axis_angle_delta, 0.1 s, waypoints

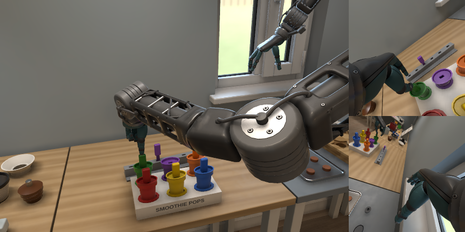R 356 -379 293, 0 0 -100, 91 42 0, 96, tips 15 -12 123, 21 106 124, 4 106 125, -13 107 122. L 639 212 158, 1 1 -100, -63 78 0, 14, tips 16 -27 123, 15 -68 125, 7 -44 74, -10 -40 66. Base. Camera 235 801 568, 40 -83 -40, -91 -42 -4

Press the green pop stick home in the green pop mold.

right position: -0.2 0.0 -0.1; rotation: -0.11 0.25 -0.96 0.6
left position: -0.5 0.0 -1.5; rotation: -0.32 0.84 -0.43 0.2; gripper: 1.6; thumb: -0.1 0.3 0.2; index: 0.0 0.0 0.0; middle: 0.0 0.0 0.0; ring: 0.0 0.0 0.0
base: 0.0 0.0 0.0
